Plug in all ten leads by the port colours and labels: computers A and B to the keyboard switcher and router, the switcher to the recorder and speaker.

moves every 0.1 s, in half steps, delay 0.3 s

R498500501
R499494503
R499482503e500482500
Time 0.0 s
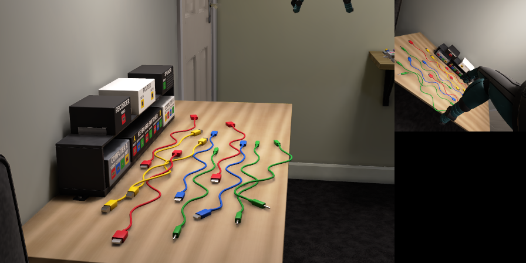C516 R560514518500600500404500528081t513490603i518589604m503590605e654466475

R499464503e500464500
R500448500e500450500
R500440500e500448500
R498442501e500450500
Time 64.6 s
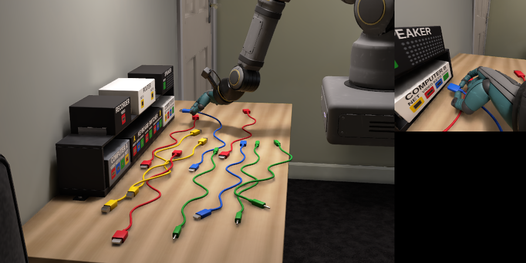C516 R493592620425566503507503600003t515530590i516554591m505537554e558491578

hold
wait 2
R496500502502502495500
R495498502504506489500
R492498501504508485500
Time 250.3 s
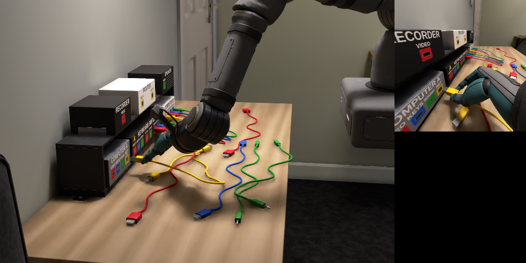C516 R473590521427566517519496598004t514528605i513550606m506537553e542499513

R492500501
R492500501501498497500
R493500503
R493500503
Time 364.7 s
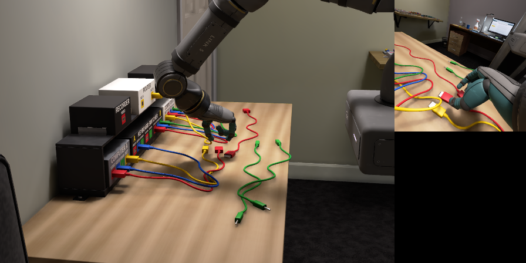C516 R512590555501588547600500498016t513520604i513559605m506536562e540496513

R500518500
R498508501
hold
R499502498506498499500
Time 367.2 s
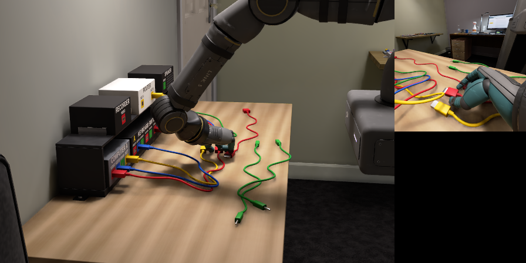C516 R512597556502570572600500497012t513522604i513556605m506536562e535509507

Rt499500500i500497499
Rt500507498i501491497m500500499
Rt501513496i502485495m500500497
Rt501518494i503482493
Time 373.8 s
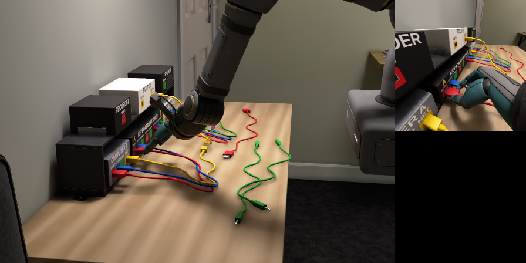C516 R472590536429569513519501598006t512527604i513552605m506538553e537491488

R481500497
R479500498
R478502499
hold
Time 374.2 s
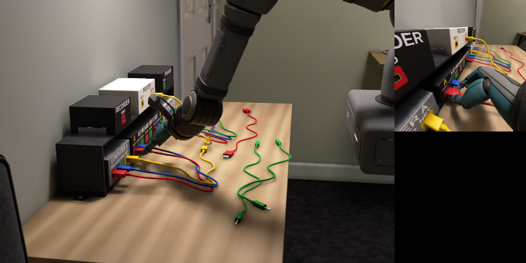C516 R471590536429569513519501598005t511528603i513553606m506538552e537492488

hold
hold
hold
R491500500t502516494i503482493
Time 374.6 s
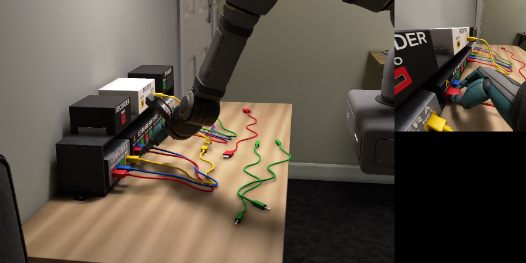C516 R470590536429569513519501598005t511528603i513553606m506538552e537492488

R494500501t499500500i500499500
Rt500499500i500501500
Rt501499500i500501500
R496502500t501498500i500501500
Rt501498500i500502500
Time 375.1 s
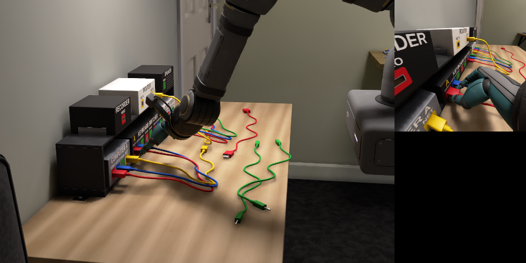C516 R470590536429569513519501598006t511527603i513553606m506538552e537492488

hold
hold
hold
R503494501i500502500
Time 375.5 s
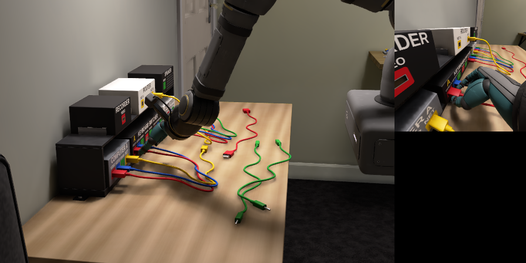C516 R469590536429569513519501598009t511525604i512556606m506538552e537492488

R509486500t501500501i500499499m499499510
R521472497t502501501i501494499
R532460494500496500500t502506499i502489498m500500506
R543452487500484500500t502512497i502485496m500501499
R549452482500472500500t500499500i499503500m500500501
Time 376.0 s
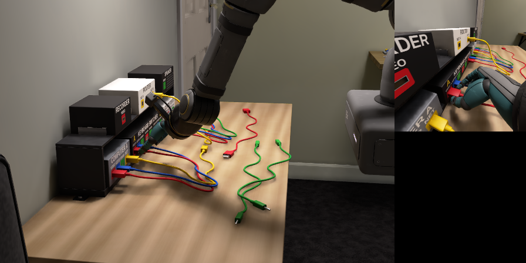C516 R470589536429569513518501598011t511524604i512557606m506537554e537491488

R547464479500462500500m500500502
R540478477500456500500t499493502
R531490477500454500500
R525496478500454500500i500501501
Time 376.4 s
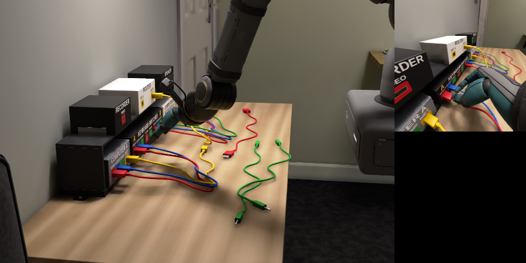C516 R477581533428569507510501599000t514531603i514545603m505537560e542481488

R522498477500454500500
R522500477500454500500
R522500477500454500500
R521500478500454500500
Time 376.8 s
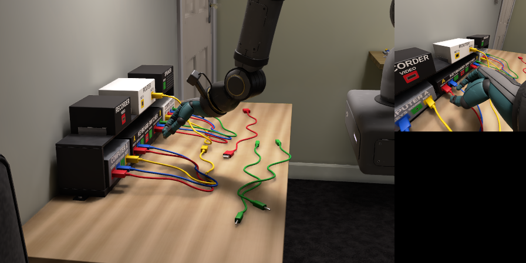C516 R483578529429569487483500598009t513524605i513554605m505537562e546475494

R521500478499454498500
R521500478499454498500e509500529
R521500478500454500500
R521502478500454500500
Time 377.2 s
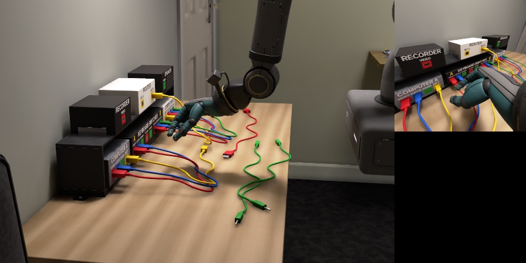C516 R488578524435569468456500590009t513524605i513554606m505537562e549473501

R521502478500454500500
R521500478498454501500
R520500476500454500500
R520500476500452500500
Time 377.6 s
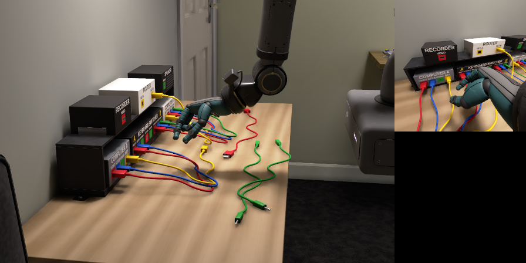C516 R492578519447569451432500573009t513524605i513554606m505537562e550473506

R520500476500454500500
R518500477500454500500
R517500475499454498500
R519500474499454498500
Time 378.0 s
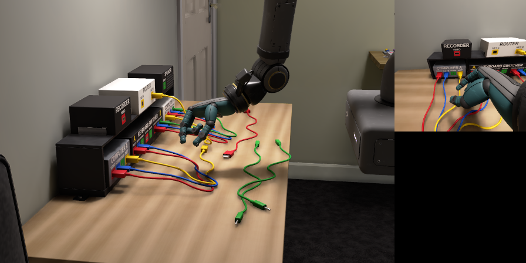C516 R496578514463569438414500551009t513524605i513554606m505537562e551474510

R519498474500454500500
R519500474500454500500
R518500472500454500500e486516493
R518500472500454500500
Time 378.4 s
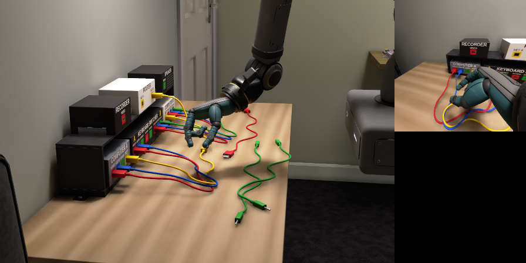C516 R500579509483569430403500524009t513524605i513554606m505537562e550476512

R518500472500456500500
R518500472500456500500
R518500472500456500500
R518500472500454500500
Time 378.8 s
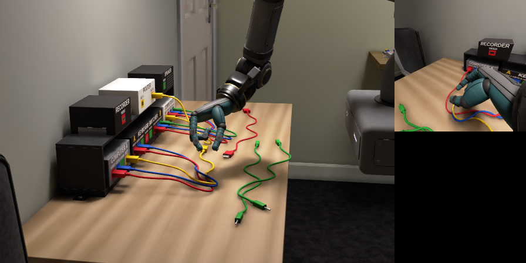C516 R504579504504570428400500495009t513524605i513554606m505537562e548479511

R518500472500454500500
R517500470500454500500
R519502469500454500500
R519504469500456500500
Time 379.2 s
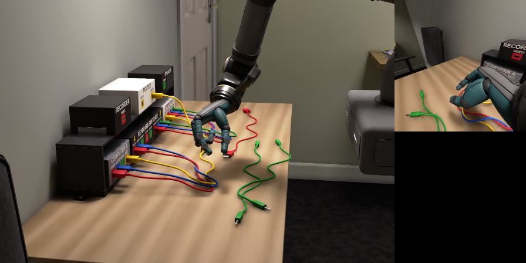C516 R508579499521570431404500471009t513524605i513554606m505537562e546481510

R518508472500460500500
R515512476500464500500
R509514485500476500500
R506514493
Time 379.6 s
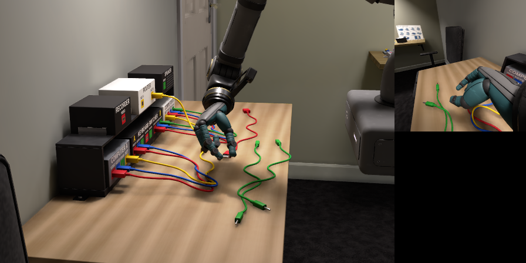C516 R512579494542570442419500441009t513524605i513554606m505537562e543484507

R502510499498496501500
hold
hold
hold
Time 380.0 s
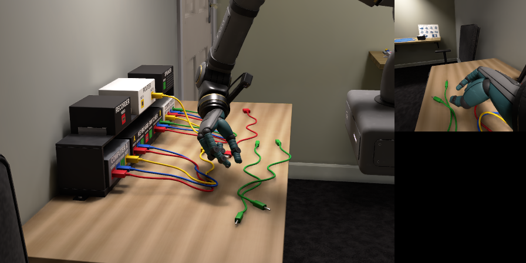C516 R515581491551570450430500429009t513524605i513554606m505537562e541487505

R506504493500502500500
R513512485499504498500
R528524470499508498500
R538536459502510499500
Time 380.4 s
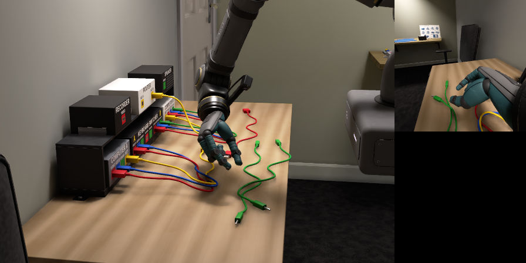C516 R515582490551570450431499428009t513524605i513554606m505537562e541488505

R545544453502510499500
R542548457500508500500
R530548469500506500500
R515544484
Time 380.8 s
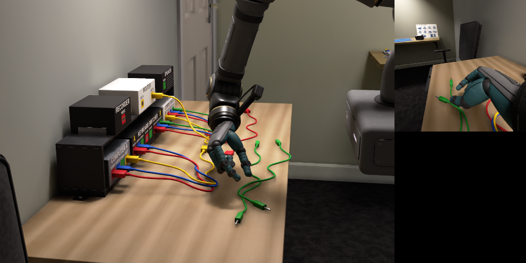C516 R520587485549569448427500432009t513524605i513554606m505537562e540487504

R505532496
R500520500
R498510501
hold
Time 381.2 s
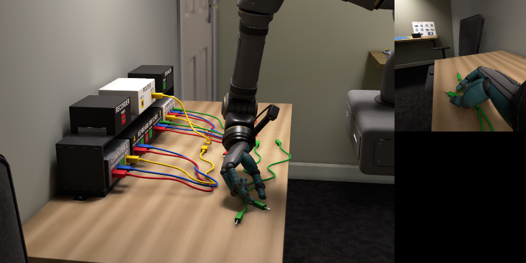C516 R525596479548569446425500434009t513524605i513554606m505537562e539491504

hold
Rt499504500i500497500
Rt499506500i500495500
hold
Rt498506500i500493500
